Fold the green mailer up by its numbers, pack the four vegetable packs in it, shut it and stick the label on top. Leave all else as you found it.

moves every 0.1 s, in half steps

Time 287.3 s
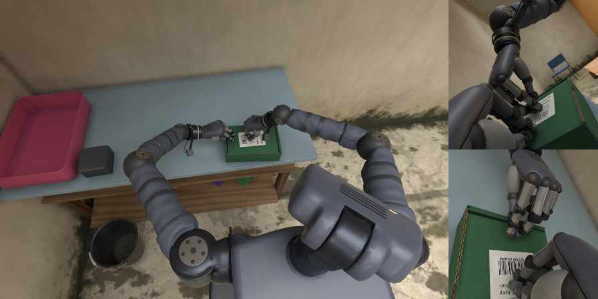C558 R520719406501600500411501545000t515546623i523546624m506548624r490543556l478542551e611663358 L498720406567573509427568491000t516450622i524445627m507447627r490459566l479461560e428659341

R460512498 Lt503476487i495520491m498521489l501500497
R458512498 Lt503481490i496515493m498518491r500500497l501500497
R460512496 Lt503486494i498510495m500514493r500500497
R473512485 Lt503491496i499507496m500511495l500500498
R491512472 Lt501497499i499506497m498509496r499499498l500499499
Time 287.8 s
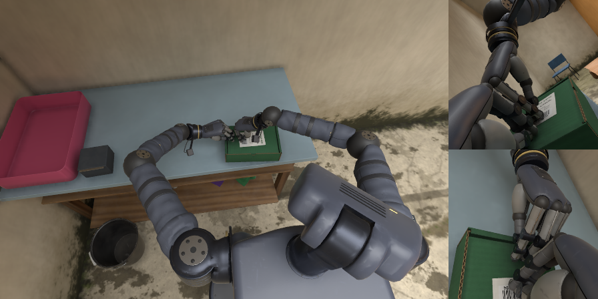C558 R511719404501600500411501546000t515546623i523547624m506548624r490543556l478542551e604664360 L498720406568573510427568491000t517451622i525447626m509448627r491460561l479461555e428659341

R515512473e522498497 Lt499500500i498504498m497508497r499499499
R537512482e540496492 Lr500500501l500499501
R552512496 Ll500500501
R560512503 Lr500500502
R562512505 Ll500500501
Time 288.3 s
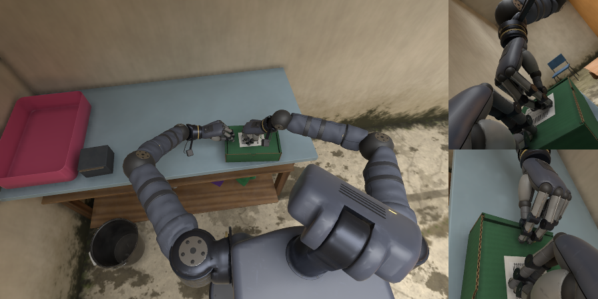C558 R521719400501600500411500545000t515547622i524548625m506548624r490543556l478542551e613663358 L498720405568573509427568491000t515451622i524446626m506447627r490459562l479460556e428659341

R562512505
R560512507t504524487i496488494m499489493r500501498l500500499
R557512511t503515492i497493497m498493496l500501498
R541512526t502507496i499497499m499497499r500501498
R524514543t500497500i499501500m501502501r500501498l500501499
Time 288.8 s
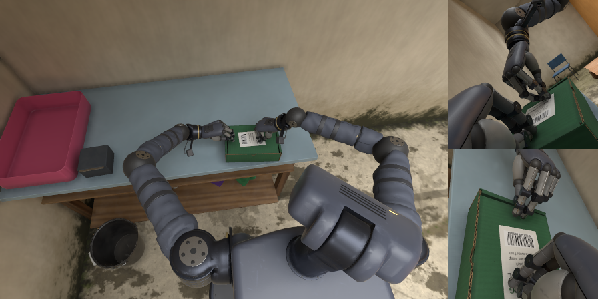C558 R533719404500600500411500545000t515547622i525549625m504547623r490544554l478543549e623663354 L498720405567573510427568491000t515451622i524447626m506447627r490459562l478460556e428659341

R506514552t500496501i500501501m502503502r500500501l500499501
R494514552r500499503l501498503e469496513
R478514535t500498500i501502501m500502501r500498505l501498504
R461514518i501503501m500503501l501499504
R448514506r500499503l501499503
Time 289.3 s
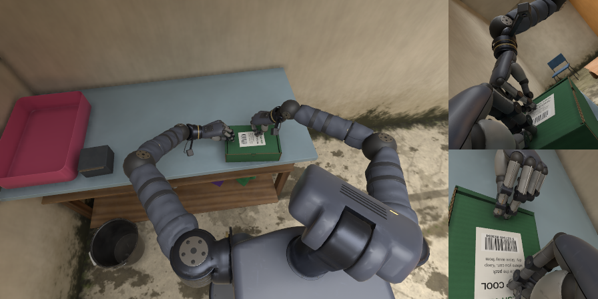C558 R529719412501600499411501545000t514544622i524546624m505547624r490542558l478541553e615663357 L498720406567573510427568491000t515451622i524447626m506448627r490459562l478460556e428659341

R442514501t500499500i502505502m499504502
R440514499t499498500
R442514497 L502516500
R446510499i503506502 L502504502
R452504498t499498500 L500490502
